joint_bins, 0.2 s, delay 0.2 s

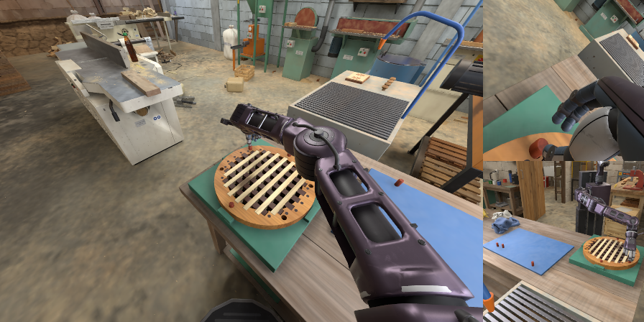R joints 91 2 -107 44 62 -68 83, 694 -35 101, 6 -1 -100, 87 -49 6, 22, tips 13 22 104, 20 57 105, 6 57 105, -8 34 55, -18 33 50. Torso joints 592. Base. Camera 133 0 537, 71 1 -70, 2 -100 0

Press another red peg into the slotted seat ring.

126 127 127 126 126 129 129 69 128 128 128 128 128 128 128 128 128 128 128 128 128 128 128 128 128 128 128
